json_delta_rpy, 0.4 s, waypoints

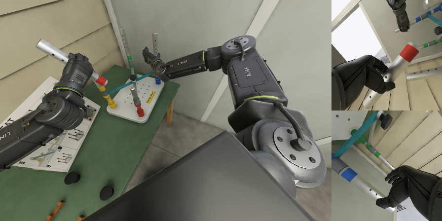R 706 -283 308, 76 -65 0, 65 76 0, 52, tips 12 7 104, 17 71 106, 3 72 106, -10 72 102, -23 73 92. L 568 62 418, 97 20 -14, -24 89 -39, 23, tips 13 -20 105, 18 -56 105, 4 -56 106, -10 -56 102, -23 -53 92. Base. Camera 117 -35 651, 49 -28 -82, -49 -87 0

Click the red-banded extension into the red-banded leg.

{"right": {"position": {"x": -0.1, "y": -0.4, "z": -0.1}, "rotation": {"roll": -0.1, "pitch": 0.0, "yaw": 0.0}, "thumb": {"thumb_x": 0.2, "thumb_y": 0.0, "thumb_z": 0.0}, "index": {"index_x": 0.5, "index_y": 0.8, "index_z": 0.0}, "middle": {"middle_x": 0.0, "middle_y": 0.2, "middle_z": 0.0}, "ring": {"ring_x": 0.0, "ring_y": 0.8, "ring_z": -0.1}, "little": {"little_x": 0.0, "little_y": -0.7, "little_z": -0.2}}, "left": {"position": {"x": -31.9, "y": -146.2, "z": -24.9}, "rotation": {"roll": 24.9, "pitch": -8.3, "yaw": -19.5}, "grip": 0.11, "thumb": {"thumb_x": 1.2, "thumb_y": -28.7, "thumb_z": -10.9}, "index": {"index_x": -0.7, "index_y": 15.7, "index_z": -5.6}, "middle": {"middle_x": 0.4, "middle_y": 8.1, "middle_z": -2.5}, "ring": {"ring_x": 0.4, "ring_y": 3.9, "ring_z": -1.1}, "little": {"little_x": -0.1, "little_y": 0.1, "little_z": 0.0}}, "base": {"forward": 0.0, "left": 0.1, "turn_left": 0.0}}
